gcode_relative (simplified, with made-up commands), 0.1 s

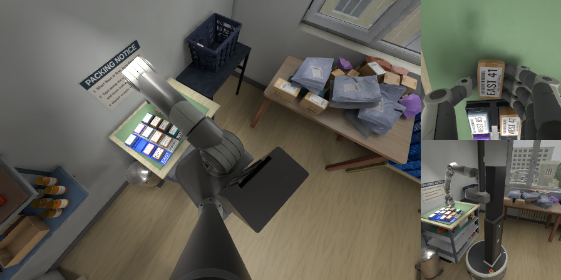R 725 -5 47, 0 -1 -100, -96 -28 0, 48, tips 0 -38 176, 30 34 178, 0 34 178, -30 34 178. Base. Camera -18 120 984, 27 -24 -93, -66 -75 0

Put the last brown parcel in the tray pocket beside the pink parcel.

G91 G1 X0.0 Y0.0 Z0.0 A0.0 B0.0 C0.0 S33.6
M100 (thumb) 0.0 2.8 -0.8
